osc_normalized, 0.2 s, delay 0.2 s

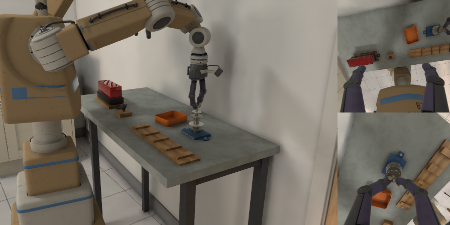R 503 -208 117, 0 0 -100, -83 -56 0, 8, tips 0 -12 145, 0 12 146. L 401 82 345, 0 0 -100, 0 -100 0, 126, tips 0 75 146, 0 -74 147. Base. Camera -38 -1162 437, 39 87 -31, 91 -41 1

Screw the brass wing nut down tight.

[0.000, 0.000, 0.000, 0.001, 0.001, -0.279, 1.00, 0.000, 0.000, 0.000, 0.000, 0.000, 0.000, 0.000, 0.000, 0.000, 0.000, 0.000, 0.000, -1.00, 0.000, 0.000, 0.000, 0.000, 0.000, 0.000, 0.000, 0.000, 0.000]
